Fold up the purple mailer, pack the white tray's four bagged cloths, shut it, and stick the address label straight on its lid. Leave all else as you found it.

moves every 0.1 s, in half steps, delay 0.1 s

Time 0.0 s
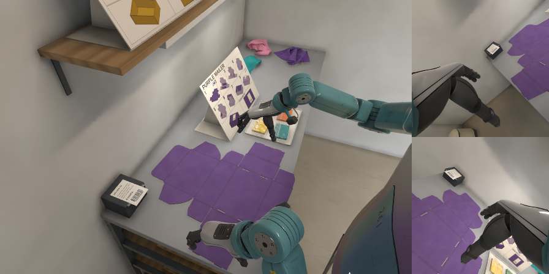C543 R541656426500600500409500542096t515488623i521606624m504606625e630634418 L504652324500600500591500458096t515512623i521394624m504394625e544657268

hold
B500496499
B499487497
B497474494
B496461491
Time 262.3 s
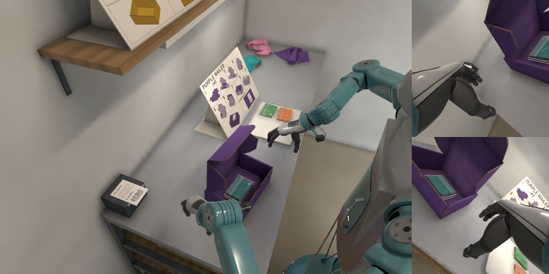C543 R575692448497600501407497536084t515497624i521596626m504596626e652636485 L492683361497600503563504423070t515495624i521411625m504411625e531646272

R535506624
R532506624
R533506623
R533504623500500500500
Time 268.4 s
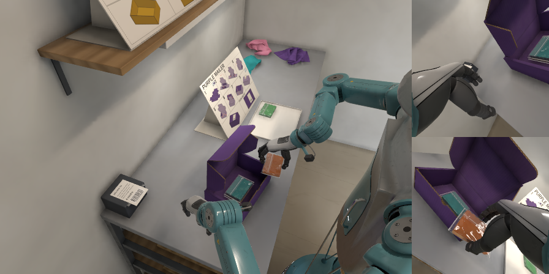C543 R558692422498600501409498542064t515507625i521585625m504587625e623645476 L492683361497600503563504423070t515495624i521411625m504411625e531646272

R412500456499516502500e418508436
R403502477499520502500
R403514490500520500500
R415530494500516500500
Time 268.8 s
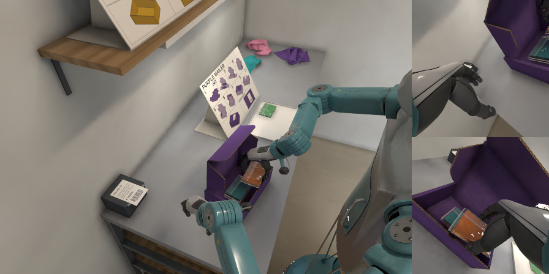C543 R536693413499600501417499555064t515507625i521585625m504587625e601648458 L492683361497600503563504423070t515495624i521411625m504411625e531646272

R446554498
R475572503499504502500
R492568504e507524488
R499550502
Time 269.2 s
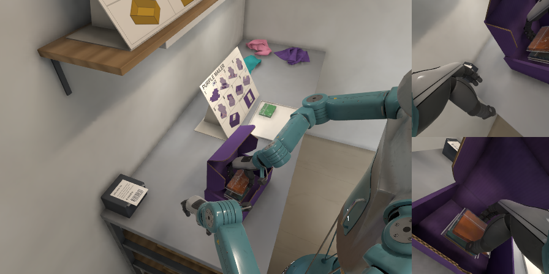C543 R528705413500600500419499559064t515507625i521585625m504587625e599652453 L492683361497600503563504423070t515495624i521411625m504411625e531646272

R500526500
hold
hold
R502500501
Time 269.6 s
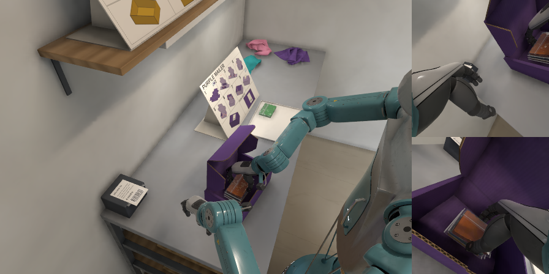C543 R528710413499600500419499559064t515507625i521585625m504587625e600654452 L492683360497600503563504423070t515495624i521411625m504411625e531646272

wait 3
Rt500498500i500503500m500502500
Rt500494500i500507500m500505500
Rt500493500i500508500m500506500
Ri500505500m500504500
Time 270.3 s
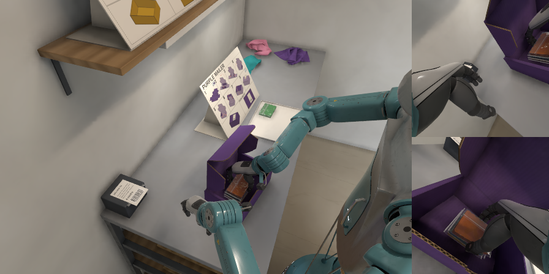C543 R528710413499600500419499559069t515505625i521588625m504589625e600654452 L492683361497600503563504423070t515495624i521411625m504411625e531646272

hold
hold
hold
R500478500t500497500i500503500m500503500
R503454500
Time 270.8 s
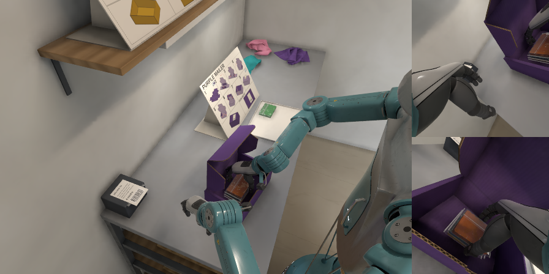C543 R529709413499600500419499559079t515500625i521593625m504593625e600653452 L492683361497600503563504423070t515495624i521411625m504411625e531646272

R518424499502496501500
R543410501502492501500e507462539
R582436506500484500500e534472557
R611476514500478500500e564492568
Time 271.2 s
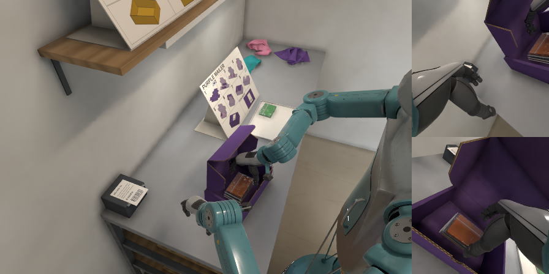C543 R533695413498600501418498556084t515497625i521596625m504596625e600649457 L492683360498600503563504423070t515495624i521411625m504411625e531646272

R618498537501478498500e589496578
R610502561501480498500e608486583
R594502584500484497500e626474582
R582502600500488497500e641462573
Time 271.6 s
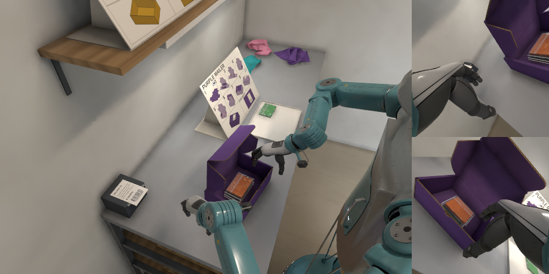C543 R559692423497600501409497542084t515497625i521596625m504596625e626645477 L492683360498600503563504423070t515495624i521411625m504411625e531646272

R569502610498492499500e649454556
R559502615498494499500e646446538
R540504621e624446521
R522504627501502498500
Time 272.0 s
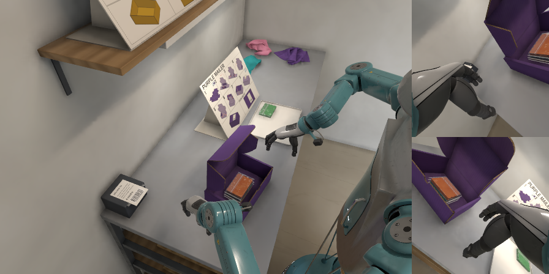C543 R572692444498600500407498536084t515497625i521596625m504596625e650637485 L492683361497600503563504423070t515495624i521411625m504411625e531646272

R510504630
R504504631500504500500
R504504631
R504504631500504500500
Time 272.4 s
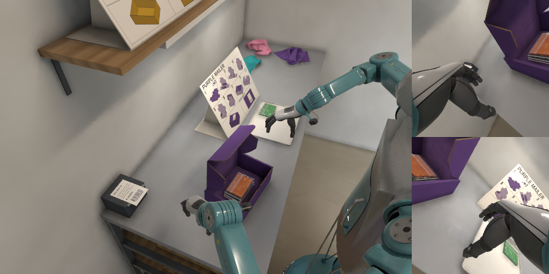C543 R575693471498600501407498538084t515497625i521596625m504596625e667629485 L492683360497600503563504423070t515495624i521411625m504411625e531646272

R504506631500504500500
R504506631
R505504629502504501500
R505504629e479498504
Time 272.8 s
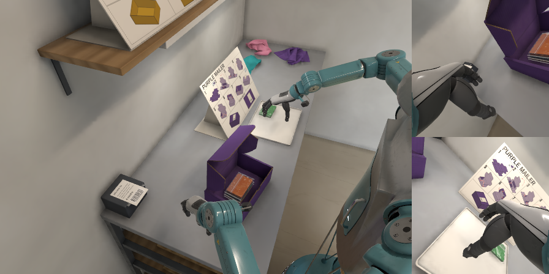C543 R577694499499600500408499540084t515497625i521596625m504596625e670627485 L492683360497600503563504423070t515495624i521411625m504411625e531646272

R505506629501504498500e462502506
R504508628
R503526609
R504546582503502500500
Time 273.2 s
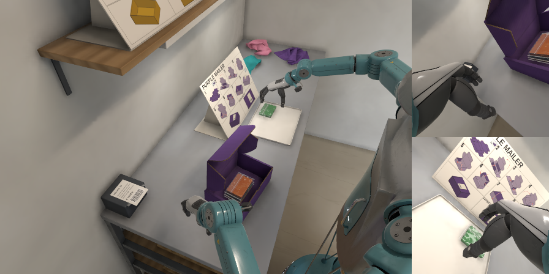C543 R578696530499600500409499542084t515497625i521596625m504596625e659629486 L492683360497600503563504423070t515495624i521411625m504411625e531646272

R504552547
R502548517
R502530501
hold
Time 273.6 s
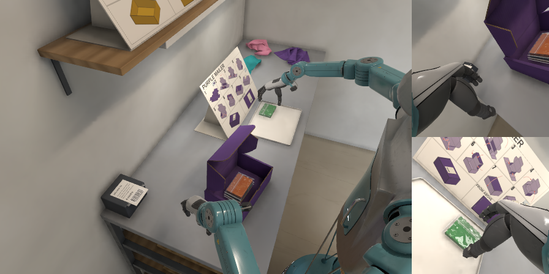C543 R579705539499600500410499543084t515497625i521596625m504596625e653634485 L492683361497600503563504423070t515495624i521411625m504411625e531646272

hold
hold
R504516498500508500500t500503500i500497500m500497500
R507534495500514500500t500506501i500495501
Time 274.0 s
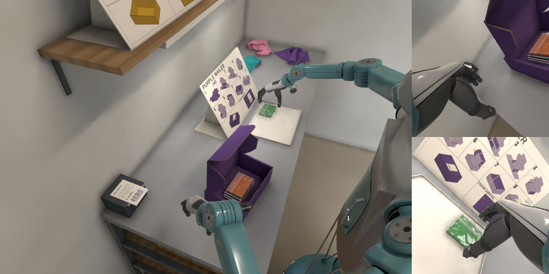C543 R579706538499600501410499543084t515497625i521596625m504596625e653635485 L492683361497600503563504423070t515495624i521411625m504411625e531646272

R505544497500510500500t500500499i500498500m500498500
R501540498500504500500t500501500i500498500m500499500
R500532500t500509500i500493500m500496500
R500522500t500501500i500499500m500499500
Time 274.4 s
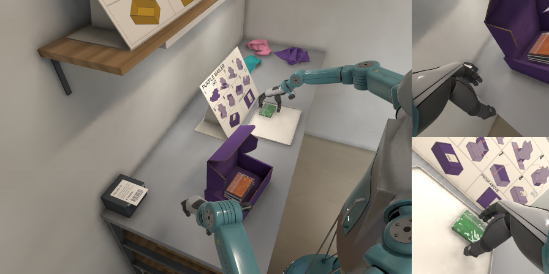C543 R580714538499600501413499549079t515499625i521592625m504594625e652638485 L492683361497600503563504423070t515495624i521411625m504411625e531646272

Ri500503500m500501500
Rt500496499
Rt500496499
R501504498
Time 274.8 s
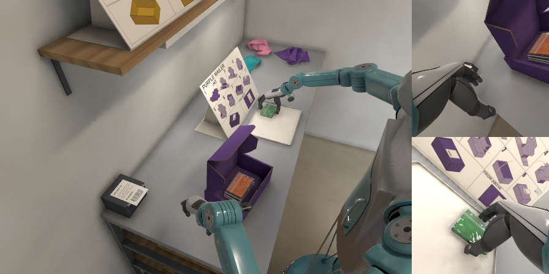C543 R579717538499600501413499549076t515502625i521593626m504593625e651639484 L492683360497600503563504423070t515495624i521411625m504411625e531646272

R501504498t500502500i500498500m500497500
Rt500507500i500496500m500495500
Ri500496500
Rt500507500i500496500m500495500
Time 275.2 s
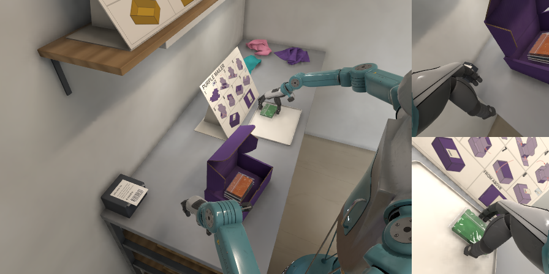C543 R580717538499600501413499549076t515501624i521591626m504591625e651639484 L492683360497600503563504423070t515495624i521411625m504411625e531646272

Rt500506500i500496500m500495500
Rt500504501i500499500m500499500
R500500500t500505501i500499500m500499500
R500482500
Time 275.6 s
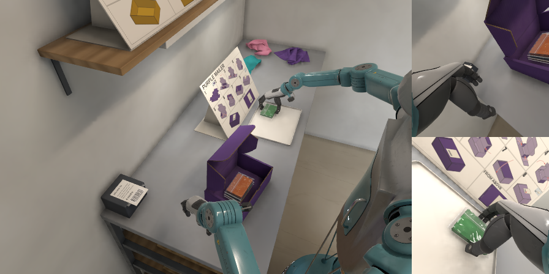C543 R580717538499600501413499549067t515505624i521587626m504587625e651639484 L492683360497600503563504423070t515495624i521411625m504411625e531646272

R500456500
R499424494e529452512
R498408483
R499424453499498502500
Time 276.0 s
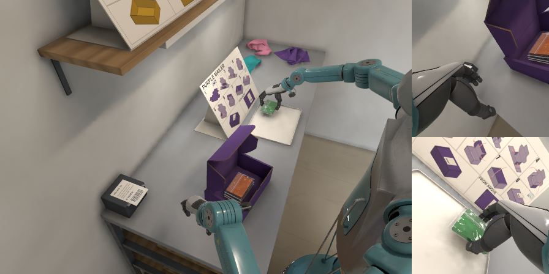C543 R580708537499600501413499549064t515508625i521587626m504587625e654634485 L492683361497600503563504423070t515495624i521411625m504411625e531646272

R496454421499496502500
R495476399500496500500
R495488394498494499500
R494494391497494500500
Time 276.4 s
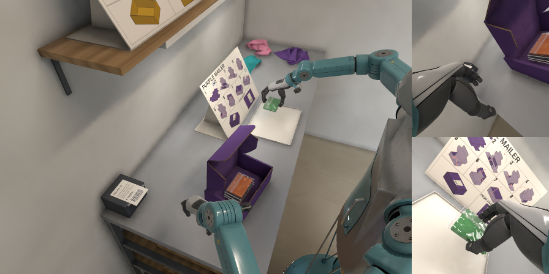C543 R579696523498600501412498547064t515508625i521587626m504587625e665626486 L492683361497600503563504423070t515495624i521411625m504411625e531646272

R493496393499496502500
R493494393500496500500
R496496392498494499500
R496496392497494500500
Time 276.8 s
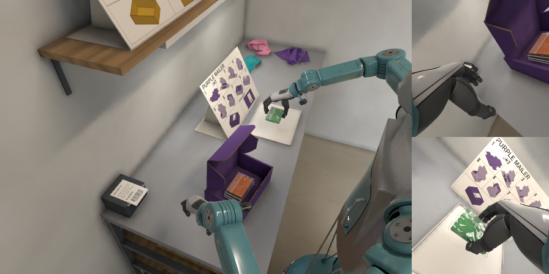C543 R577695497498600502410498544064t515508625i521587626m504587625e670626485 L492683360498600503563504423070t515495624i521411625m504411625e531646272

R495496394499494502500
R495494394e482506504
R495494394498496499500e468506505
R493494393498494499500
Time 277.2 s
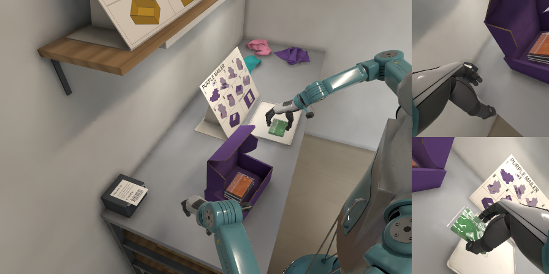C543 R576694476498600501409497541064t515508625i521587626m504587625e668627485 L492683361497600503563504423070t515495624i521411625m504411625e531646272

R495496394498494499500
R492496394500496500500
R485496396
R472498399
